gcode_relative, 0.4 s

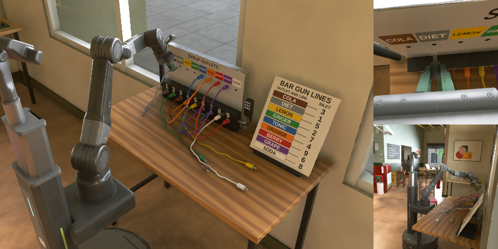R 723 214 210, 50 0 -87, -1 -100 0, 16. Base. Camera -513 -1095 1061, 59 58 -56, 70 -72 0

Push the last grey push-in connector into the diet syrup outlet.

G91 G1 X20.0 Y-1.2 Z1.3 A0.3 B-0.3 C0.0 S0.4
